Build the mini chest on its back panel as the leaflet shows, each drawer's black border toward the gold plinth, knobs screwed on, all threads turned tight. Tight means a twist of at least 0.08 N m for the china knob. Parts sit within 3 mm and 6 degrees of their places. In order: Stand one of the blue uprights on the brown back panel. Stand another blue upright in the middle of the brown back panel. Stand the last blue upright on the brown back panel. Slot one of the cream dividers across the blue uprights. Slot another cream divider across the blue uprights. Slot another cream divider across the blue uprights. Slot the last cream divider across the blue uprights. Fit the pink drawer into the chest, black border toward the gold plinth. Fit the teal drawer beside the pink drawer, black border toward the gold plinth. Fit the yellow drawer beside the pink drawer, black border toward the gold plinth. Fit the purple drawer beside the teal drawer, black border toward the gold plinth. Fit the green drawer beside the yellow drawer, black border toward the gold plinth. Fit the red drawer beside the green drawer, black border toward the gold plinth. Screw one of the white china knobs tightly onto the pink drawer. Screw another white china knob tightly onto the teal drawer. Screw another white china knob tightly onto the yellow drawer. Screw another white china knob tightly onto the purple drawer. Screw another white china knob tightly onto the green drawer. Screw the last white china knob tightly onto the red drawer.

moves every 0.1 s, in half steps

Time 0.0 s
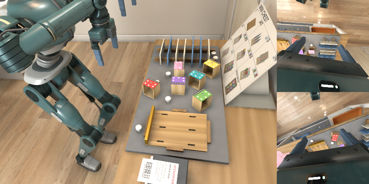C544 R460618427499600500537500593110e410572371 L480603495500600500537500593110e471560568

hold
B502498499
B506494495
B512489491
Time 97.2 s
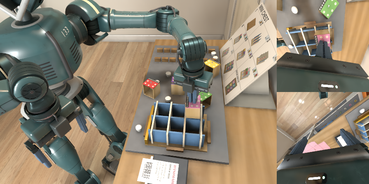C544 R442618327499600500560500580110e376576293 L534643382507600506585497447003e519599451

L506508503495500507500
hold
L502500502498500502500
hold
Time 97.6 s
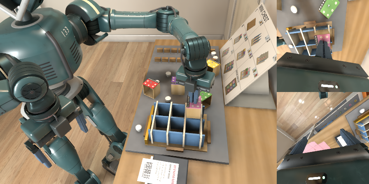C544 R442618327499600500560500580110e376576293 L535644383504600504585499447003e519599453

hold
L500506500498500500500
L500512502498500502500
L502526502497500504500
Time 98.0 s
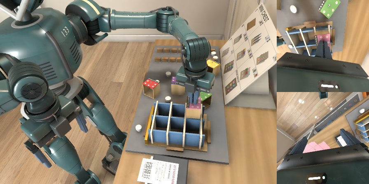C544 R442618327499600500560500580110e376576293 L535645383503600503585499447003e519600454

L504542501497500504500
L502552502499500504500
L500552500
L500540500
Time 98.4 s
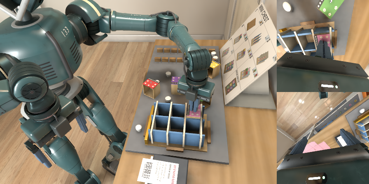C544 R442618327499600500560500580110e376576293 L535655383500600501585501447003e519605455

L500526502500500500517
hold
L500504500
hold
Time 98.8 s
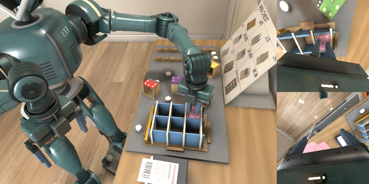C544 R442618327499600500560500580110e376576293 L535658383500600501585501447020e519606455

hold
hold
L500488500
L500474500
L500462502500502498500
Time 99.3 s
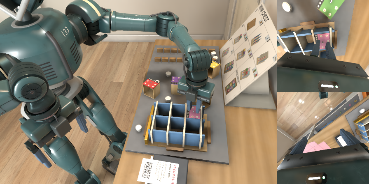C544 R442618327499600500560500580110e376576293 L535655383500600501584501447020e519605455

L503462510500510498500
L508476529500532500500
L514490551500554500500
L521498574500576500500
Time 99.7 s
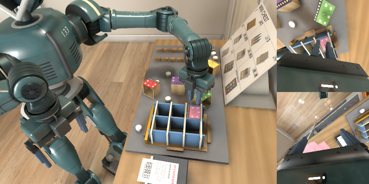C544 R442618327499600500560500580110e376576293 L537650391501600501565500424020e519603461

L523500590500594500500
L526502595500602500500
L526502595500604500500
L526502597500606500500
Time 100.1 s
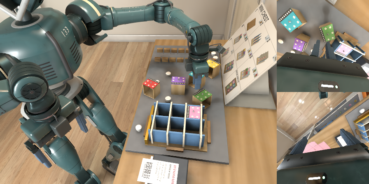C544 R442618327499600501560500580110e376576293 L543650412501600500494500400020e517602479

L526500597500606500500
L526500597500604500500
L524502594500600500500
L520508580502586500500
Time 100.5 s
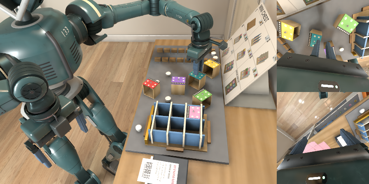C544 R442618327499600500560500580110e376576293 L548651433500600500427500431020e511600496

L516512561502568500500
L510514535500542500500
L506514515500518500500
L501510506
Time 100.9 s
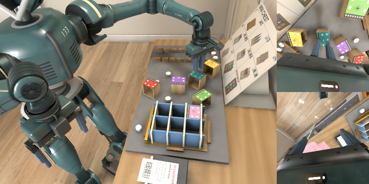C544 R442618327499600500560500580110e376576293 L550654440499600500412500453020e508600501

L500506500
hold
hold
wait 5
L500510498
